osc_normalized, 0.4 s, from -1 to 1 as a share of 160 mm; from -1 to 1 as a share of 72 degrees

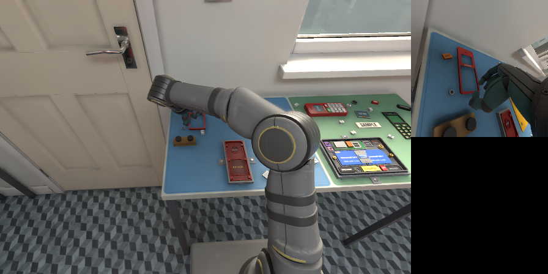R 527 172 844, 0 -1 -100, 73 -68 0, 9, tips 14 24 90, 15 55 92, 5 36 62. Base. Head -3 48. Camera 19 155 1326, 67 -4 -74, -5 -100 0

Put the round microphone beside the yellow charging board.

[0.019, 0.109, -0.098, 0.005, 0.004, 0.027, 0.77, 0.000, 0.000, 0.000, 0.000, 0.000, 0.000, 0.000, 0.000, 0.000, 0.000, 0.000, 0.000, 0.000, 0.000]
